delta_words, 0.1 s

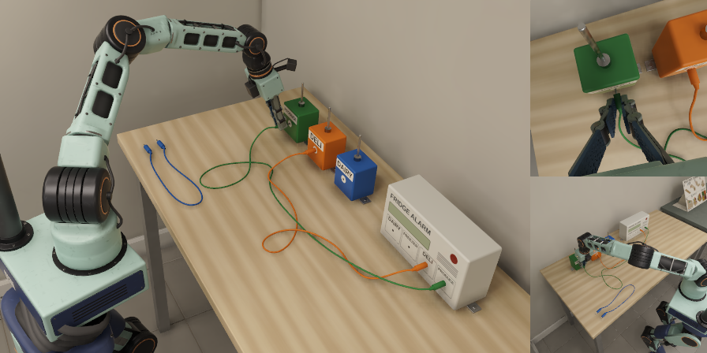R 56 989 1493, 29 94 15, 46 -1 -89, 12. Base. Camera 1052, 1 62 78, 100 -2 0

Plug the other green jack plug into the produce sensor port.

R right 6 up 1 away 2 tipaway 0 close 12 B500500500
